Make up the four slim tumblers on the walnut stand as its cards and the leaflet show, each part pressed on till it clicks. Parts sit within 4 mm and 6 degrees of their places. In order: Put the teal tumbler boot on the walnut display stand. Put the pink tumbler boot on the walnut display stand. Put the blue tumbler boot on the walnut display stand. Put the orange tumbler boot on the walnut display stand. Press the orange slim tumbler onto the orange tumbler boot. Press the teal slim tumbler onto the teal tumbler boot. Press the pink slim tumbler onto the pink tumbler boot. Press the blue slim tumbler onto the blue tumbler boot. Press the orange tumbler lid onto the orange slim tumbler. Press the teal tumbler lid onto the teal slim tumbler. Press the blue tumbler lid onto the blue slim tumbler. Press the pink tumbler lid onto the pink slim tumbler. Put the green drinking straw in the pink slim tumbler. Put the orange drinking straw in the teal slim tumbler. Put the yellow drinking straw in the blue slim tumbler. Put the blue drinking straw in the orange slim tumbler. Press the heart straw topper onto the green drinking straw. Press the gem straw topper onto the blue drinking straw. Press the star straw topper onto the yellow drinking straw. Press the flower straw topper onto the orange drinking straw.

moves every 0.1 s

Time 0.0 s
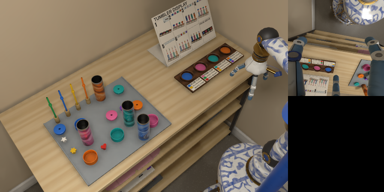C552 R609737451500600500406500465142t500418647i571541647m429541647e631678373

hold
R500498500
R500492500e500493500
R500485500e500484500
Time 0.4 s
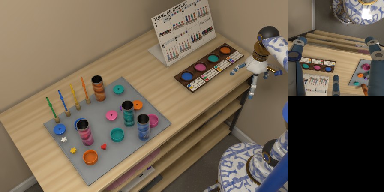C552 R609735451500600500406500465142t500418647i571541647m429541647e631677373

R500479500e500478500
R500474500e500478500
R500474500e500479500
R500477500e500479500
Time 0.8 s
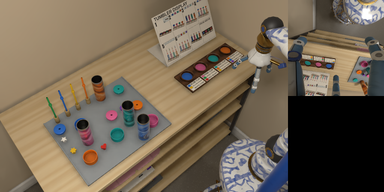C552 R609725451500600500406500465142t500418647i571541647m429541647e631668373

R500478500e500479500
R500479500e500479500
R500480500e500479500
R500480500e500479500
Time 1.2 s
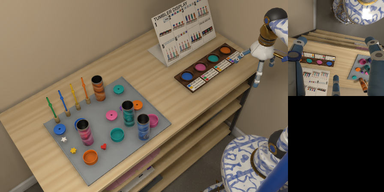C552 R609716451500600500406500465142t500418647i571541647m429541647e631659373

R500479500e500479500
R500479500e500479500
R500482500e500479500
R500487500e500481500
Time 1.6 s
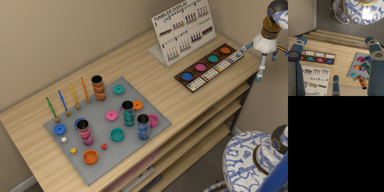C552 R609708451500600500406500465142t500418647i571541647m429541647e631650373

hold
hold
hold
hold
hold
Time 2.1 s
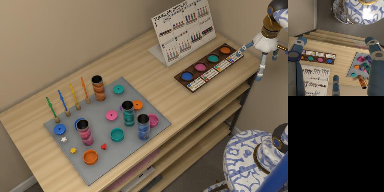C552 R609707451500600500406500465142t500418647i571541647m429541647e631648373

hold
B504501503
B511503508
B518506513
R499500502 B524508518
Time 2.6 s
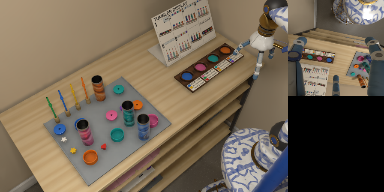C552 R605707454500600500407500463142t500418647i571541647m429541647e628648376

B531510523
B536512527
B540514530
B544515532
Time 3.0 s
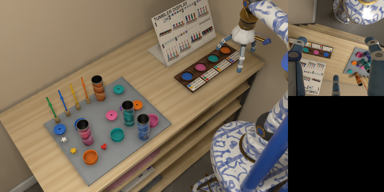C552 R589707464500600500410500456142t500418647i571541647m429541647e618648388

B547516535
B549517536
B549517536
B547516535
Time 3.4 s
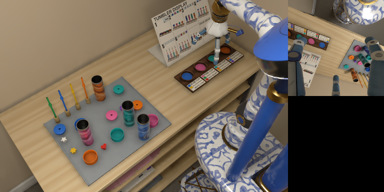C552 R565707475500600500415500447142t500418647i571541647m429541647e602648402

B545515533
B542514531
R500500500 B538513528
B533511524
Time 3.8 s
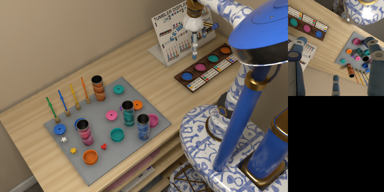C552 R543707483500600500420500440142t500418647i571541647m429541647e587648414

B527509520
B521506515
B513504510
hold
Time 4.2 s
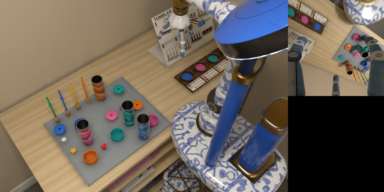C552 R532707486501600500423500436142t500418647i571541647m429541647e579648419

hold
hold
hold
hold
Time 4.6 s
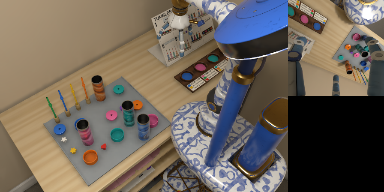C552 R532707486500600500423500436142t500418647i571541647m429541647e578648419

hold
R498494497t500502500i498499500m502499500
R494489493t500508500i493496500m507496500
R487495486500501500500t500512500i490494500m510494500
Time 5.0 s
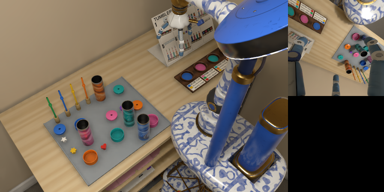C552 R530705484500600500423500436141t500421647i568539647m432539647e579648419

R481505480t500511500i491495500m509495500
R473513473500502500500t500508500i491495500m509495500
R467517468500503500500t500506500i491495500m509495500
R463517465499503501500t500505500i491495500m509495500
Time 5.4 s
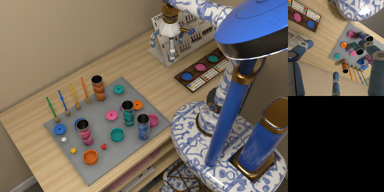C552 R520709474501600500421501438114t500434647i556532647m444532647e579648418

R461515462499503501500t500505500i491495500m509495500
R462514461500503501500t500507500i491495500m509495500
R464515460500503501500t500508500i491494500m509494500
R465517459499503501500t500508500i492495500m509495500
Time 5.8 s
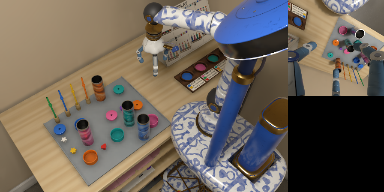C552 R504716457501600501419501442093t500442647i545526647m455526647e576647419

R466518460499503501500t500508500i496498500m504498500
R465520460499503501500t500508500i497498500m503498500
R465522462499503501500t500508500
R463524465499503501500t500505499i488493498m512493498
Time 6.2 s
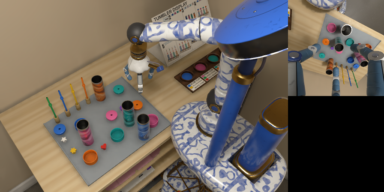C552 R490724441501600500416501446079t500452647i541523647m460523647e568647424

R462527469499503501500t500501500i499500500m501500500
R463531475499503501500t500501500i501501500
R464536480499503501500
R468542485500503502500
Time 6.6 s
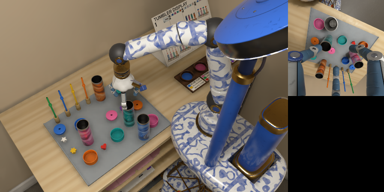C552 R475737429501600500414501450074t500454647i538522647m462522647e551650431

R473547489500503502500
R480551493500503501500
R485553496500503501500
R489554498500503501500
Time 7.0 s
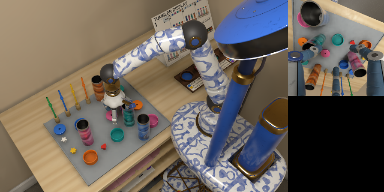C552 R465758425501600500412501453075t500455647i539523647m461523647e536657435

R492555499500503501500
R495555500500503501500
R497552500500503502500
R498543500500502502500
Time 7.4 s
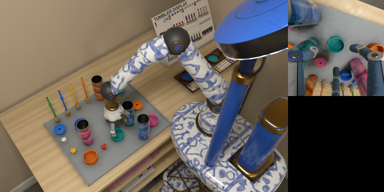C552 R463781425501600500410501457075t500455647i539523647m461523647e523665437

R499533501500501501500
R500518501
hold
R501500501
